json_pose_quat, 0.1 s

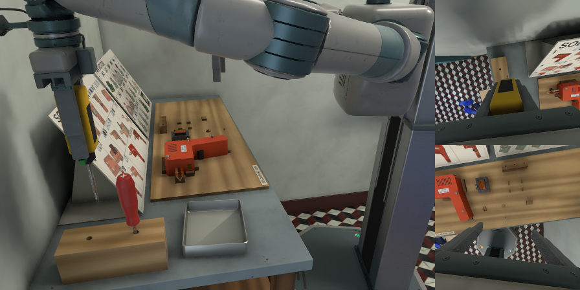R 518 -70 220, 0 0 -100, 0 -100 0, 128. L 669 576 246, 0 -1 -100, 28 -96 1, 42. Base. Camera 367 1041 475, 13 -89 -43, -99 -13 -3
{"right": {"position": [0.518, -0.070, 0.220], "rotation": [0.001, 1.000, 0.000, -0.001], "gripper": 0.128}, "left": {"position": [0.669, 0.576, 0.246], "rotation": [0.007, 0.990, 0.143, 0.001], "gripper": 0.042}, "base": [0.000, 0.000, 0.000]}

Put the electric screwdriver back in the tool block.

{"right": {"position": [0.517, -0.070, 0.220]}, "left": {"position": [0.678, 0.609, 0.218], "rotation": [0.000, 0.990, 0.143, 0.005], "gripper": 0.032}}
